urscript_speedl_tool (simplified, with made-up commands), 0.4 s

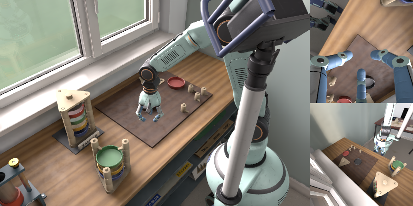R -8 831 846, -1 100 -1, -83 0 55, 41, tips 0 -28 146, 25 15 147, -25 14 146. Base. Camera 1041, 1 66 75, 100 -2 0

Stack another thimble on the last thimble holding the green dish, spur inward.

speedl(in_tool([-0.233, -0.014, 0.071, -0.01, -0.01, -0.15]), a=5)
rq_move(180)
set_thumb([0.000, 0.000, 0.000])
set_index([0.000, 0.000, 0.000])
set_middle([0.000, 0.000, 0.000])
set_base([0.000, 0.000, 0.000])
